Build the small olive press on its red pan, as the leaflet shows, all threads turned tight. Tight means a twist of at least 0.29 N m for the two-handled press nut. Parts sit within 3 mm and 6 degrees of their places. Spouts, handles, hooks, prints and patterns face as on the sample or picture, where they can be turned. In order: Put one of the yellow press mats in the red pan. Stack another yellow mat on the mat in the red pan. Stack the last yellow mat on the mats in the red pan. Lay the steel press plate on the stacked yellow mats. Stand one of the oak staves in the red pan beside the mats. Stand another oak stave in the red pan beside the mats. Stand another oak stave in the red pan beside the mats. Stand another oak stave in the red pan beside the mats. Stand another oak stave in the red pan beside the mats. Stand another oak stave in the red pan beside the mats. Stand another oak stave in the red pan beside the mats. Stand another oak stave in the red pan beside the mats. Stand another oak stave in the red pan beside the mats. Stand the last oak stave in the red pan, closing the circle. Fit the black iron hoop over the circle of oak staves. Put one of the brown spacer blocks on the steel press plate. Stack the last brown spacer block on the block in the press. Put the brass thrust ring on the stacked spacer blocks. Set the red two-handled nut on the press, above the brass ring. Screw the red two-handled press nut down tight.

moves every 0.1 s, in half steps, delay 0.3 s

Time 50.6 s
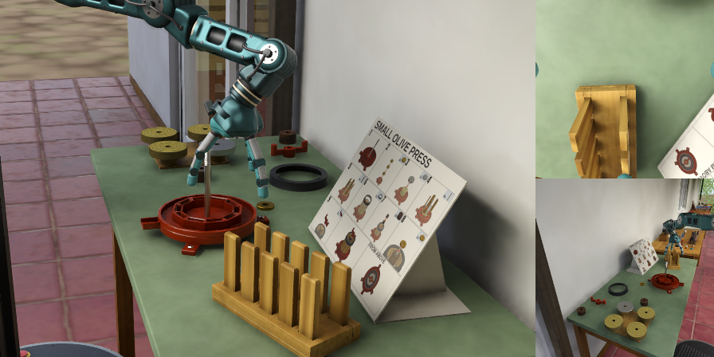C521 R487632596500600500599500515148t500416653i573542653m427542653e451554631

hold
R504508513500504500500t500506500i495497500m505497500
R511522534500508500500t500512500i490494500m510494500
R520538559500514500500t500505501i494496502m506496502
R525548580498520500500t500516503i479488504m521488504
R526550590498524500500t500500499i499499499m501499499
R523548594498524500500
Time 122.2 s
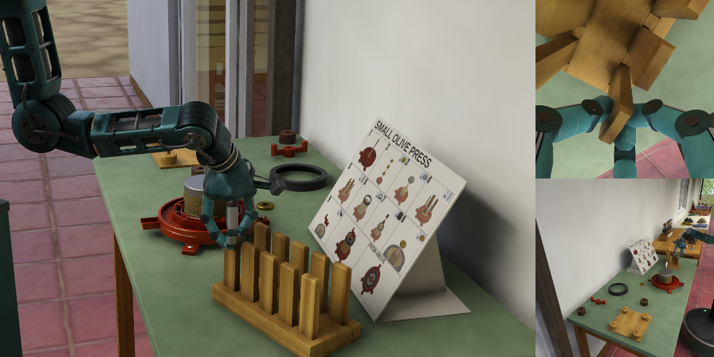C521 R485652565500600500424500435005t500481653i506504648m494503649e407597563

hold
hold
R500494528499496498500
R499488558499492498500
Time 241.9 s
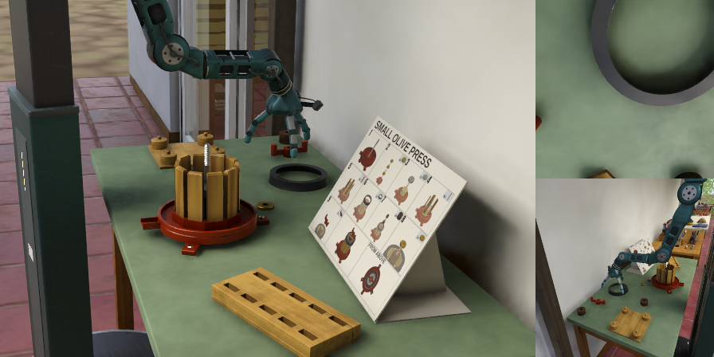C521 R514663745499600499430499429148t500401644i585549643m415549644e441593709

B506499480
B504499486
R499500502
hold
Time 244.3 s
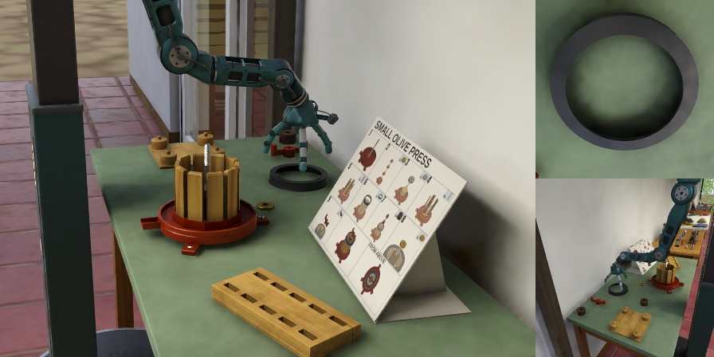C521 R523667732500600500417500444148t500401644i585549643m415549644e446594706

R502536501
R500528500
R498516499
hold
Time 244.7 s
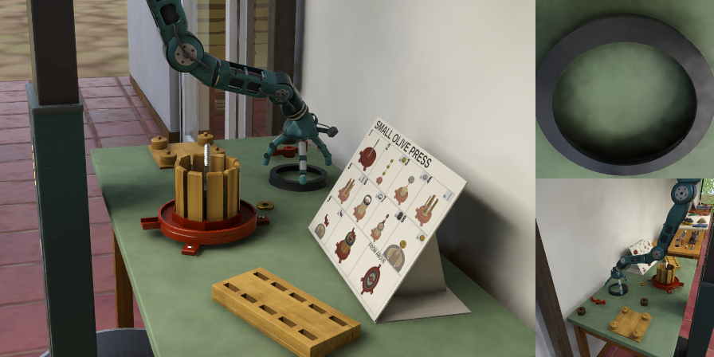C521 R523677732500600500417500444148t500401644i585549643m415549644e450593707

hold
hold
Rt500506504i497498503m504498503
hold
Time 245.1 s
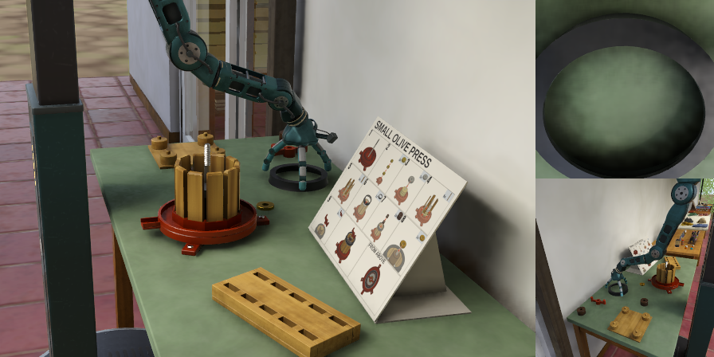C521 R523680732500600500417500444148t500401644i585549643m415549644e452592707

Rt500506503i497498503m504498503
Rt500504502i496498503m504498503
Rt500503502i495497503m503498503
Ri495497503m503498502
Rt500502502i496498503m504498503
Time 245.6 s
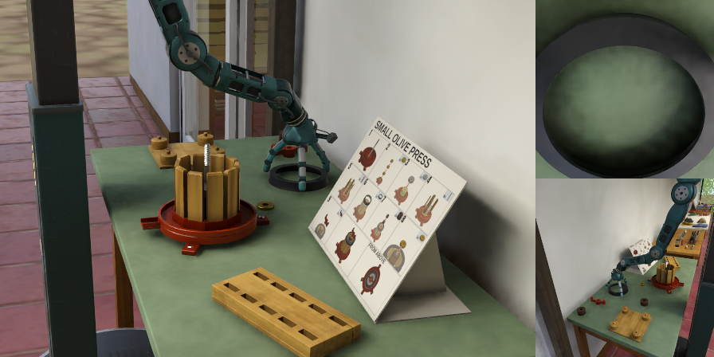C521 R523680732500600500417500444148t500407648i582548646m418547646e452592707

Rt500503502i497498502m505497503
Rt500504502i497498502
Rt500504502i496498503m504498503
Rt500504502i497498502m499500500
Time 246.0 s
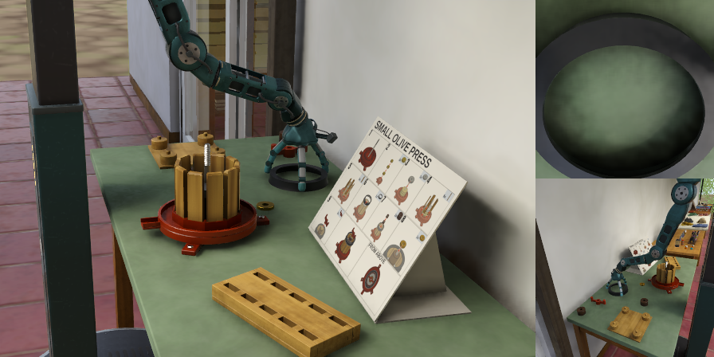C521 R523680732500600500417500444148t500410650i577545649m422545649e452592707

Rt500498499i496498502
Rt500506501i491495503m511494504
Rt500522505i472484507m532482508
Rt500537506i454473504m549472505
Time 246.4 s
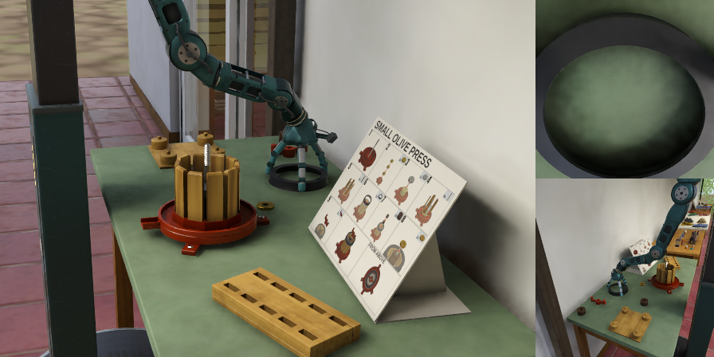C521 R523680732500600500417500444148t500413651i575543651m425544651e452592707

Rt500540505i449470502m552470502
R502490501m551471502
R500472500
R499452496
R493438489503504499500i450470502
R482432472503508499500
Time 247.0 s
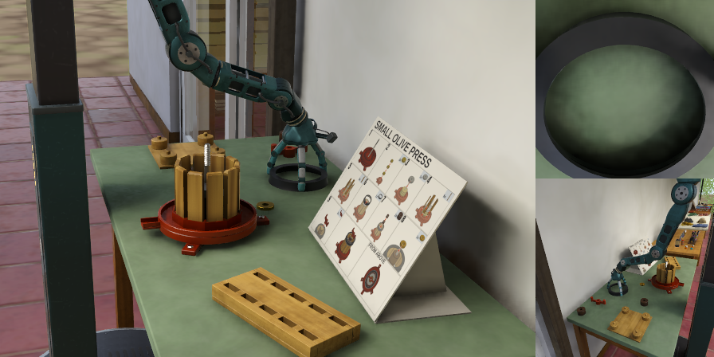C521 R523679732500600500417500444148t500416652i572541652m428541652e451592707

R469432451500510500500
R460434433499512502500
R454436426499512502500i450470502m549471502
R452440426499510502500i450469502
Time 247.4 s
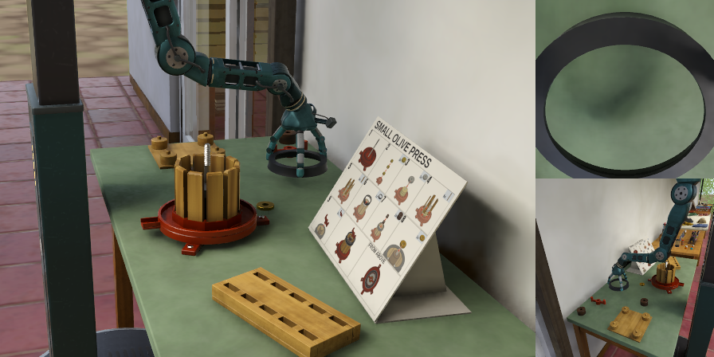C521 R521667729501600501415501447148t500416652i572541652m428541652e443595705

R451444423499510502500i450469502
R451444423500510500500i450469502m549471503
R450444425498510499500i450469502m549471503
R450444425497510501500i450469502m549471503
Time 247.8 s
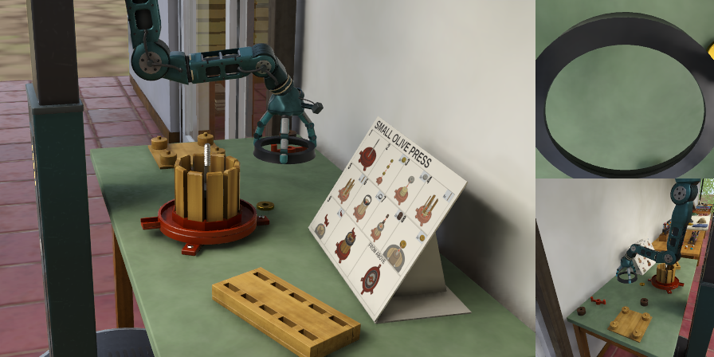C521 R512653714500600501411500454148t500416652i572541652m428541652e430597700

R450442425499510502500i451469502m549471503
R448444424497512501500i451469502m549471503
R446446424497512503500i451469502m549471503
R446450424497510503500i451468502m549471503
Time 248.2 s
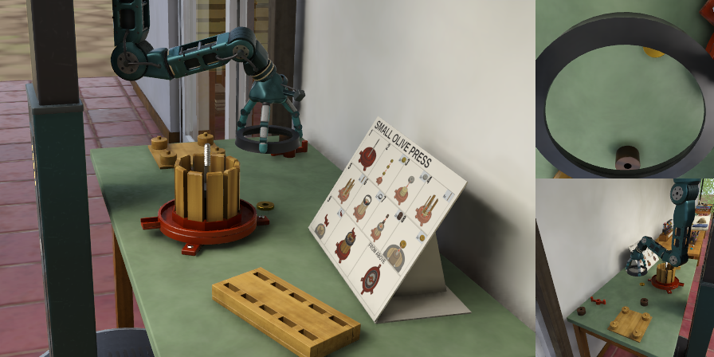C521 R500641697500600501408501461148t500416652i572541652m428541652e420597701

R445456421497510501500i451468502m549471503
R442464418497512501500i451468502m549471503
R441472415497512501500i451468502m549471503
R442480414500510500500i451468502m549471503
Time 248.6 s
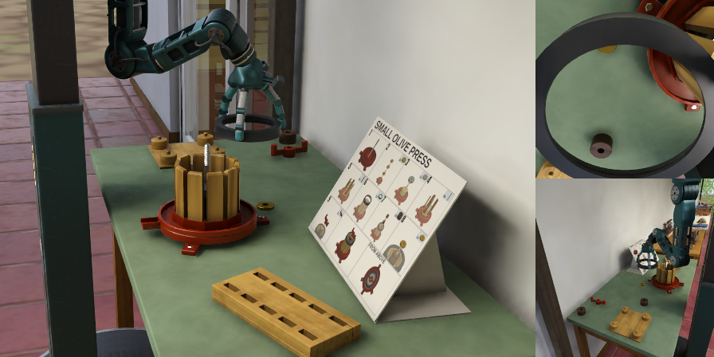C521 R489630681499600500405500469148t500416652i572541652m428541652e418597703

R442488414500510500500i451468502m549471503
R448494424500508500500t501539505i451468502m549471503
R462498446500506500500t501539505i451467502m548471503
R477500469t501539505i451467502m548471503
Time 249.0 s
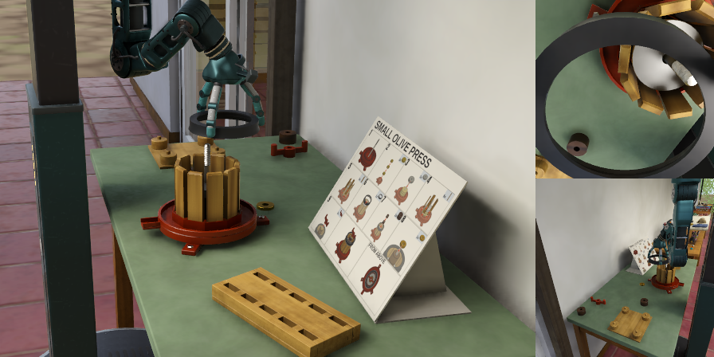C521 R476624663500600500403500478148t500416652i572541652m428541652e421597703

R492500487t501539505i452467502m548471503
Rt501539505i452467502m548471503
Rt501539505i452467502m548471503
Rt501539505i452467502m548471503
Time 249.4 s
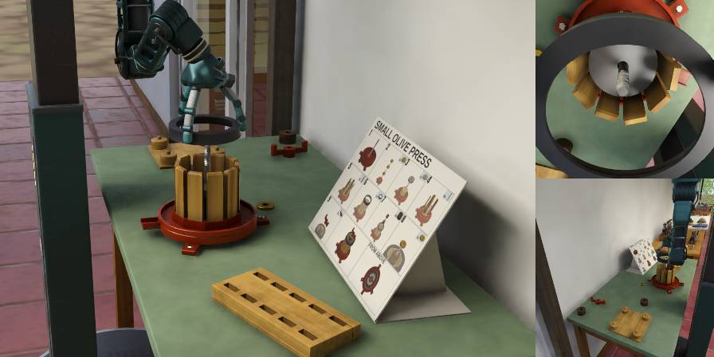C521 R467623651500600500402501482148t500416652i572541652m428541652e424597700

R504510499t501540505i452467502m548471503
R511534500498502499500t501540505i452466502m548471503
R511552500t501540505i452466502m548471503
R508556501t501540505i452466502m548471503
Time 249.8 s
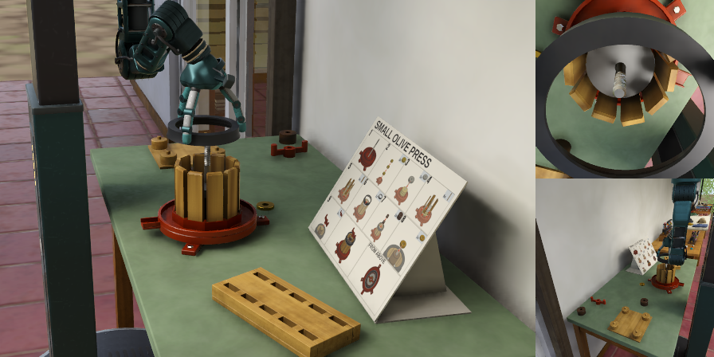C521 R467623651500600500402500482148t500416652i572541652m428541652e424597700

R502548501t501540505i452466502m548471503
R500532500t501540505i452466502m548471503
R500520500t501540505i452466502m548471503
R499516502t501540505i452466502m548471503
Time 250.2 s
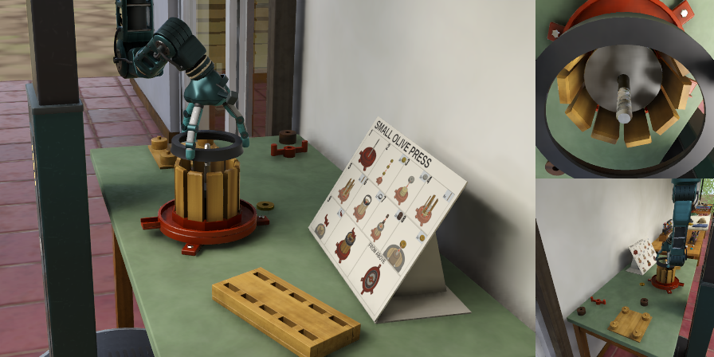C521 R469634650500600499401500483148t500416652i572541652m428541652e422597703

R499514502t501540505i452466502m547471503
R500514500t501540505i452466502m547471503
R500516500t501540505i452466502m547471503
R500518500t501540505i452466502m547472503
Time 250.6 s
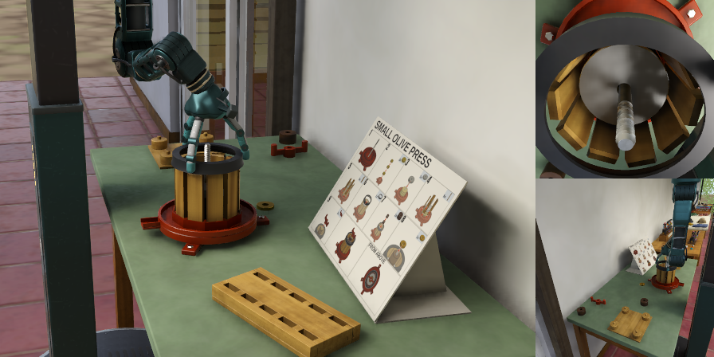C521 R469640650500600499401500483148t500416652i572541652m428541652e421597705

R500514500t501540505i452465502m547472503
Rt501540505i453465502m547472503
Rt501540505i453465502m547472503
Rt501540505i453465502m546472503
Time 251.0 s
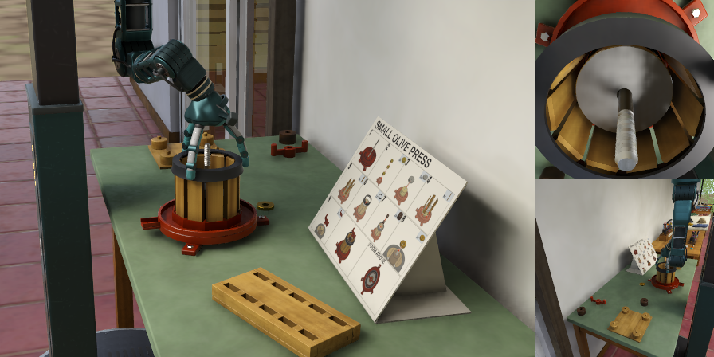C521 R469643651500600499401500483148t500416652i572541652m428541652e421597705

Rt501540505i453465502m546472503
R500502500t501532506i461473505m537477506
Rt500512504i486489505m514491505
Rt500499500i500500501m500500501
Rt500499500i501501500m499500500
Rt500499500i501500500m499500500
Rt500499500i500500499m500500499
Rt500496498i503502498m498501498
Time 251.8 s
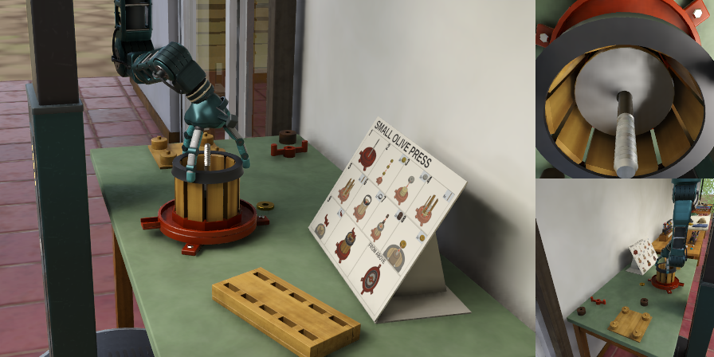C521 R469644650501600500401501483148t500414651i573542652m427542652e421597705

Rt500491494i508505494m492505494
Rt500490493i511506492m489506492
Rt500494496i506504495m493504495
Rt500499499m498501498
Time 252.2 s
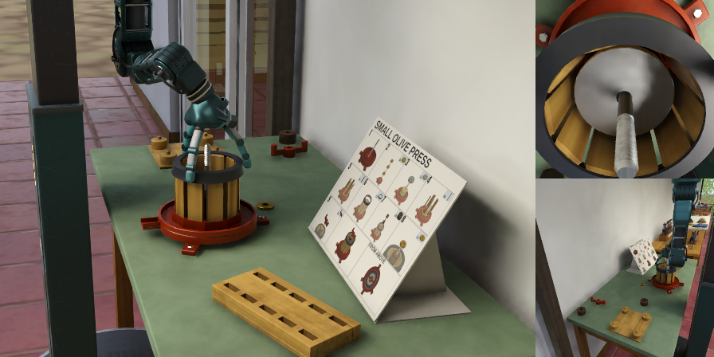C521 R469645650500600499401500483148t500410650i576544650m424544650e421597705

hold
hold
hold
R500496500
R500480500
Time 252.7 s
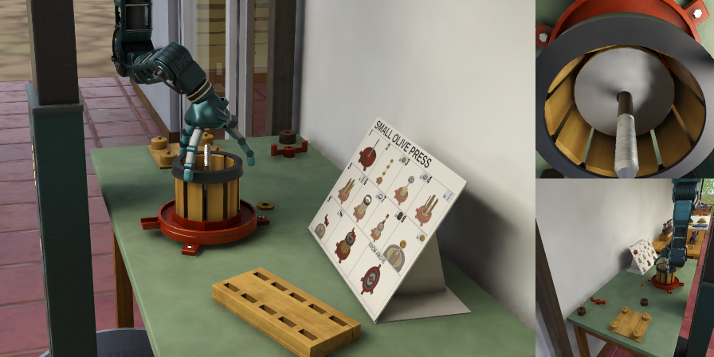C521 R469645650500600499401500483148t500403645i584548645m417548645e421597706

R500460500
R500454500
R500460500
R500476500
hold
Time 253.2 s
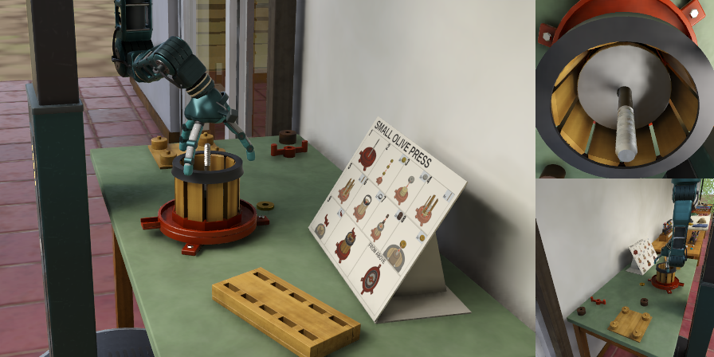C521 R469642651500600499401500483148t500404645i584548645m417548645e421597705

hold
hold
R507498511500490500500t500506504i496498503m502499502
R513494524500480500500t500512507i492495506m507496506
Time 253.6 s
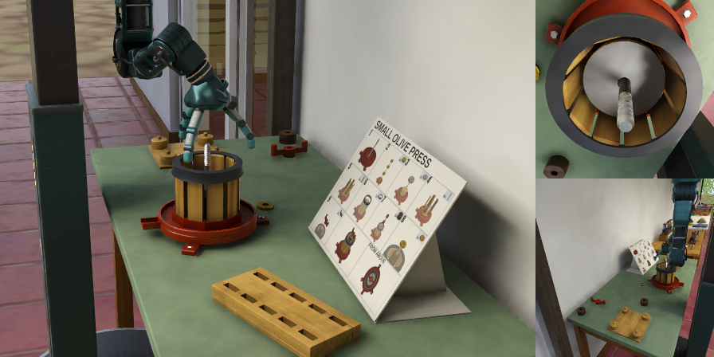C521 R469635650500600499401500483148t500404645i584548645m417548645e422597704

R520494535500472500500t500512507i491495507m509495507
R523494542500466500500t500509504i490495506m510494506
R526494547500462500500t500506501i490494503m511494503
R525496549500462500500t500505500i489494501m510494501
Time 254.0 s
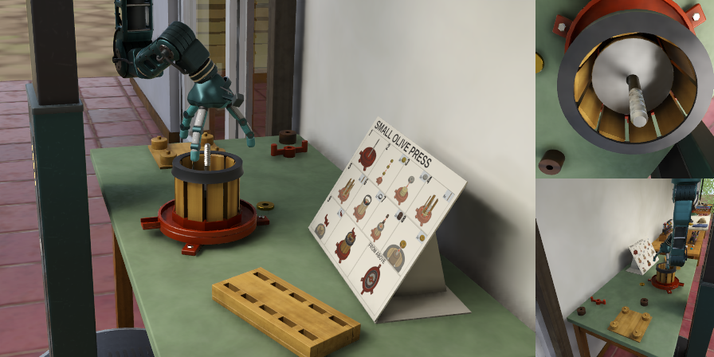C521 R471634654500600499404500473148t500412650i579546648m420546648e421597703

R521500548500462500500t500504500i490494500m510494500
R519502549498462499500t500504500i490494500m510494500
R514504550498462499500t500507500i490494500m511494500
R510506550500462500500t500509500i489494500m511494500
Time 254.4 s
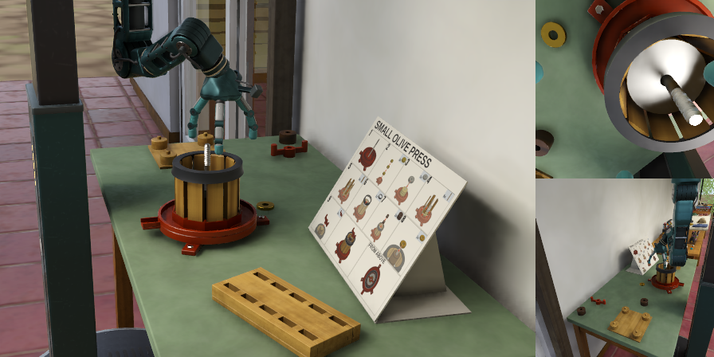C521 R476633664500600498415500447139t500420652i566538653m433538652e421597703

R507508551500464500500t500509500i490494500m511494500
R503510552500464500500t500509500i490494500m511494500
R498512548501462498500t500508500i489494500m511494500
R493514549500462500500t500509500i490494500m511494500
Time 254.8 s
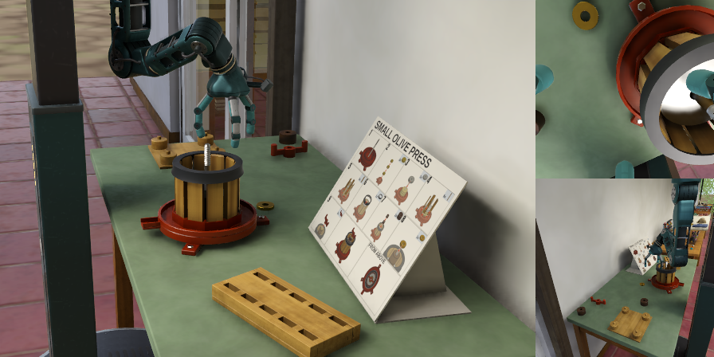C521 R479634675501600497434498425114t500429653i554531652m446531652e419597704

R491518550500462500500t500509500i490494500m510494500
R490520547500462500500t500510500i496498500m504498500
R486522546501462503500t500510500i496498500m504498500
R484524545501462503500t500510500i497498500
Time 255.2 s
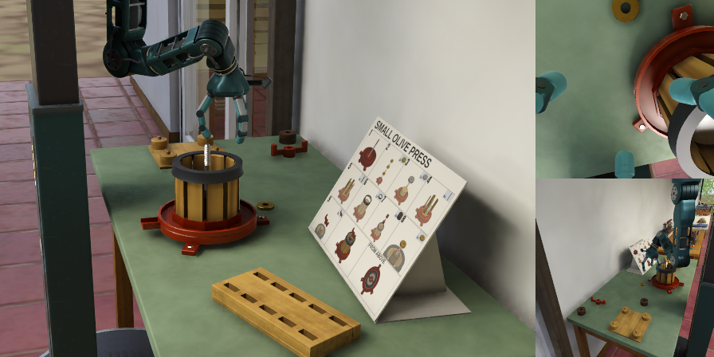C521 R478637686502600497458498409087t500440653i542524652m459524652e416597705

R485526543502464501500i499500500m501500500
R485526543502464501500t500508499i488493498m512493498
R483528543501462503500t500502500i499499500m501499500
R483528543501462503500t500504499i496498499m504498499
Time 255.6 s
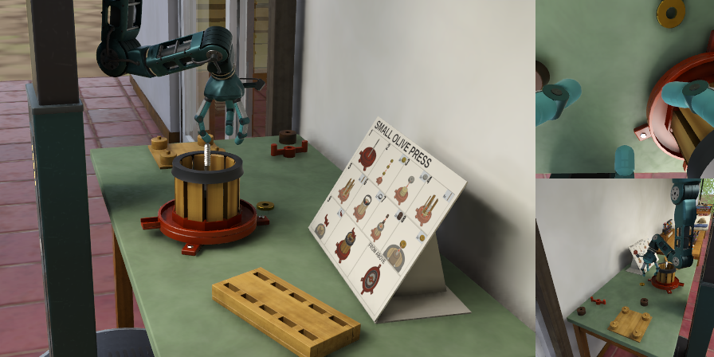C521 R476641695502600497483497402074t500451653i538522653m463521652e412596705

R483528543501462503500t500502501i504503501m495503501
R481528542501464503500t500502500
R481530542504462501500
R482530540504462501500
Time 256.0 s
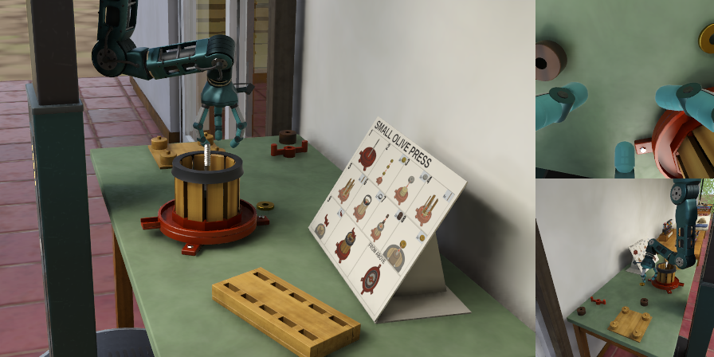C521 R472648706501600498515498401062t500457652i533519652m468519652e409596703

R482528540502462501500
R482526540500464500500
R479526541502464501500
R479528541502462501500
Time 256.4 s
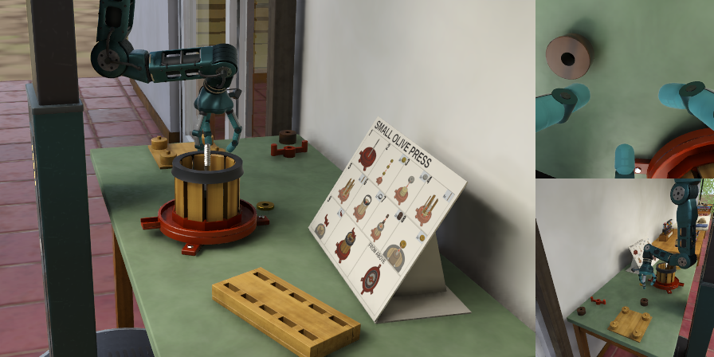C521 R467655715500600499543499410066t500459652i535520653m464521653e409596700

R480526539502462501500
R481524536502466501500
R486520527502474501500
R491512518502484501500
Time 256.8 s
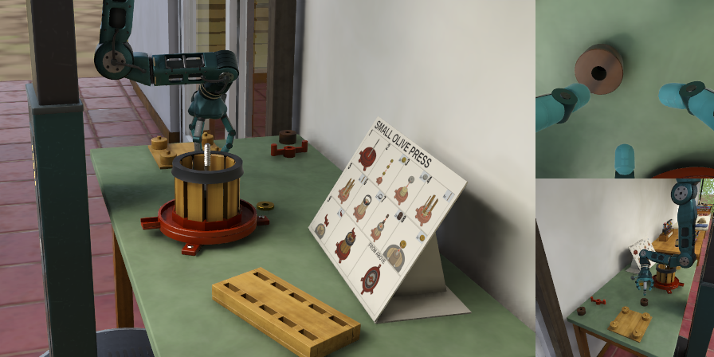C521 R463661724500600499567499426066t500459652i535520653m464521653e410596697

R497504509500492500500
hold
hold
R494516500502502501500
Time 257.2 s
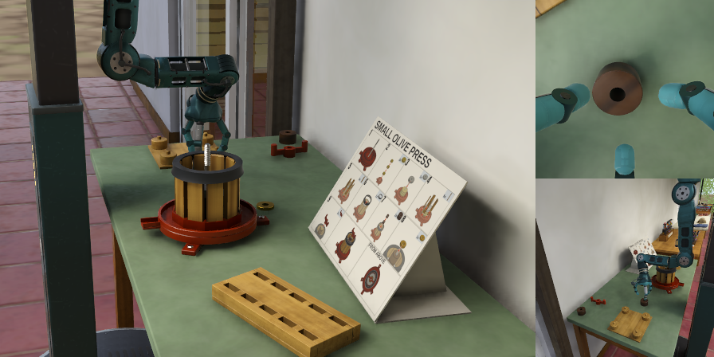C521 R460665730500600500579500438066t500459652i535520653m464521653e413596696

R489530500
R491534501
R497532501
R500532500
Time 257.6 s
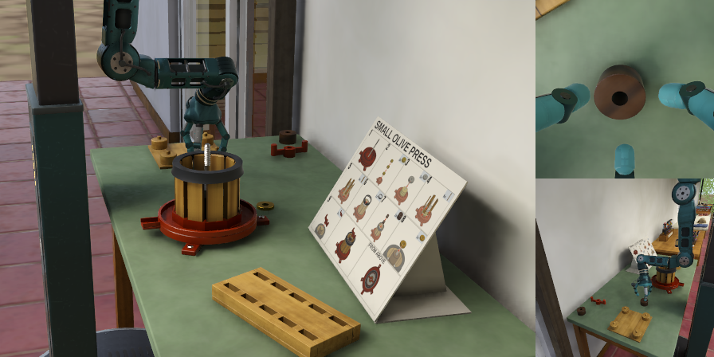C521 R459667730500600500579501438066t500459652i535520653m464521653e413596696

R500532500
R500520500
hold
hold
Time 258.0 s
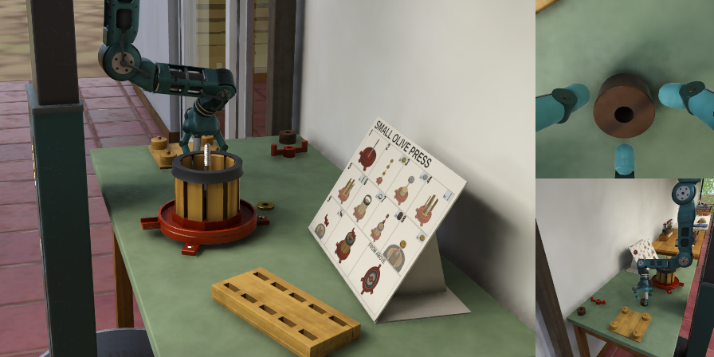C521 R458673730500600500579500438066t500459652i535520653m464521653e414596696

hold
Rt500505500i495497500m504497500
hold
Rm504497500
Rt500504500i495497500m504497500
Rt500504500i495497500m504497500
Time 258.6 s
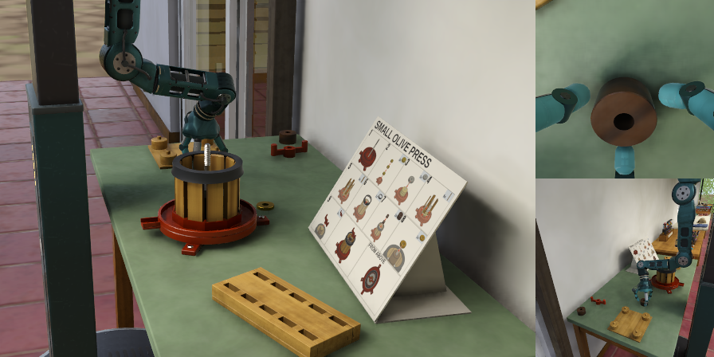C521 R458676730500600501579500438064t500460652i535520653m465520653e414597696

Rt500504500i495497500m504497500
Rt500504500i495497500m504497500
Rt500502500i496498499m504498499
Rt500508497i488493495m512493495
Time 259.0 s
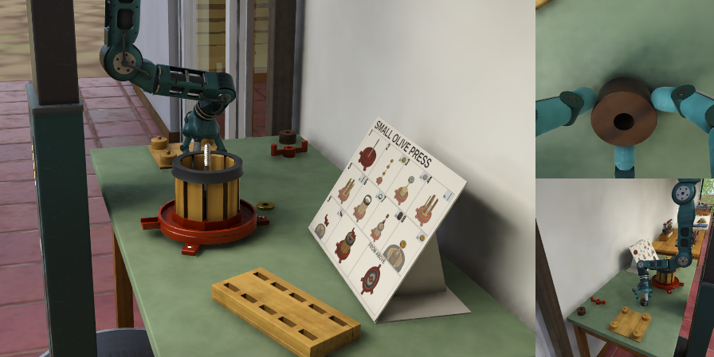C521 R458676730500600501579501438051t500466652i528516653m470517653e414597696

Rt500515495i481489491m519489492
R500490500t500517494i479488490m521488491
R500470500t500516494
R500462500500506500500
R500466500499516502500
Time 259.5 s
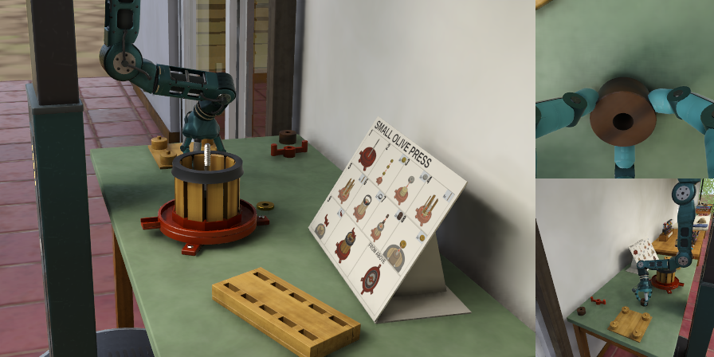C521 R458676730500600501579501438046t500468652i526515652m473516652e414597696

R504468495499526502500
R510468491499532502500
R515470482501536504500
R519470475501538504500
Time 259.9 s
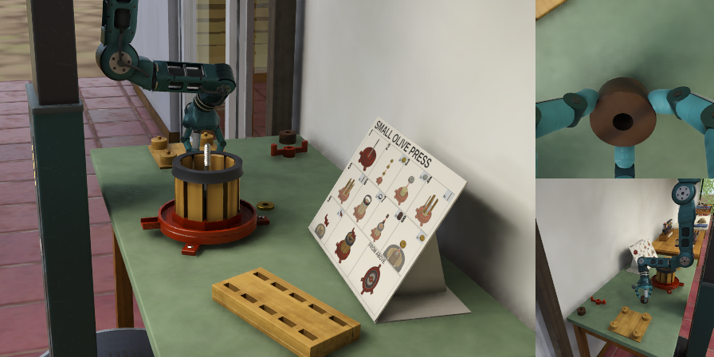C521 R458670730500600501576501436046t500468652i526515652m473516652e412596696

R522468468499538504500
R523468464497536503500
R523468459497536501500
R522468457497536501500
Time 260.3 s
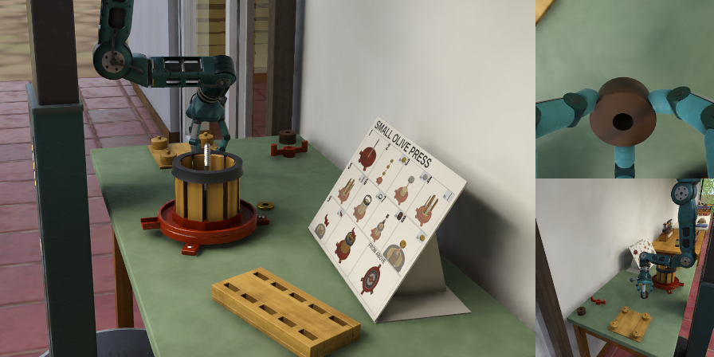C521 R461662726497600501555503416046t500468652i526515652m473516652e409596697

R520468454497536501500
R519468454497536501500
R516468455498538499500
R514468454498538499500
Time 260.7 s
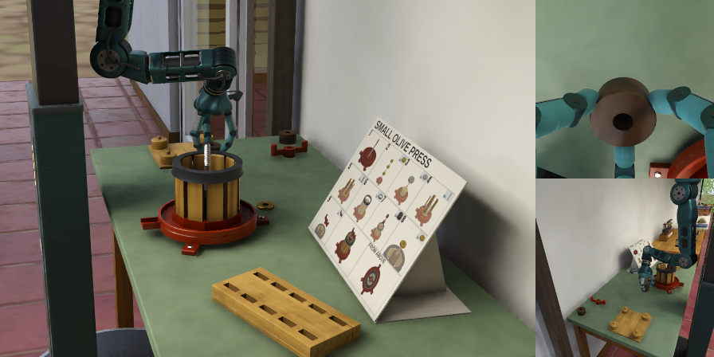C521 R466656719495600501533503406046t500468652i526515652m473516652e408596700

R512468453498536499500
R510468453496536499500
R508468454496536499500
R505470455496536499500
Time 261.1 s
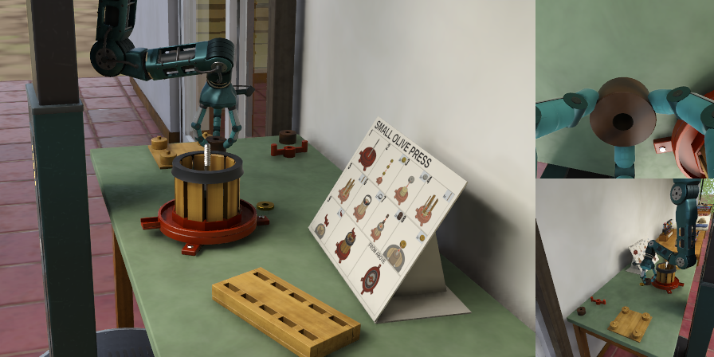C521 R470648707495600502501502400046t500468652i526515652m473516652e409596703

R503470455498538499500
R501468454498538499500
R501470456497536497500i481488491m519488492
R501470456497536497500i481487491m519488492
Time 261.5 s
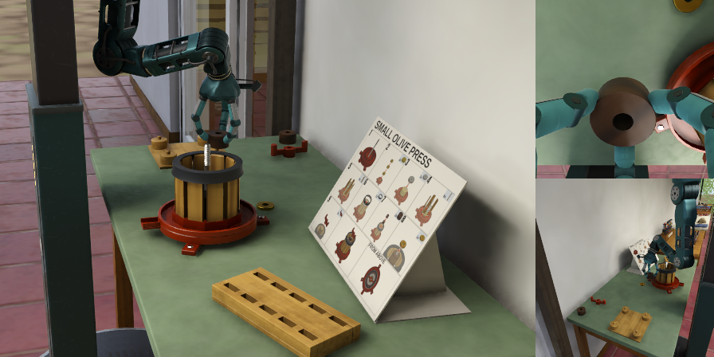C521 R472642698497600501477501403046t500468652i526515652m473516652e410596706

R499470455498536499500i481487491m519488492
R499472455498536499500t500516494i481487491m519488492
R497472454498536499500i481487491m519488492
R497472454498538499500i481487491m519488492
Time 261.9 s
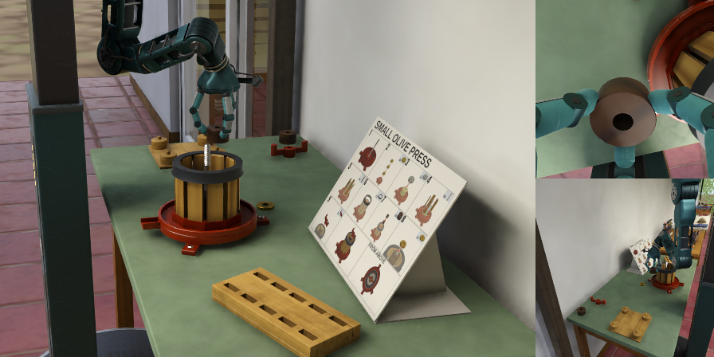C521 R472634687499600501447500415046t500468652i526515652m473516652e412596708

R496474452498538499500i481487491m519488492
R496474452497536501500i481487491m519488492
R496476452497536501500i481487491m519488492
R496478450498536499500i481487491m519488492
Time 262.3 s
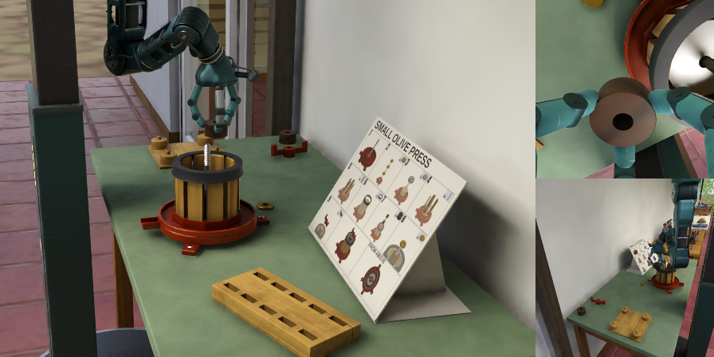C521 R472628677500600501426500433046t500468652i526515652m473516652e416596708

R495480449498538499500i481487491m518488492
R493482447500538500500i481487491m518488492
R493488449500536500500i481487491m518488492
R495492449498534499500i481487491m518487492
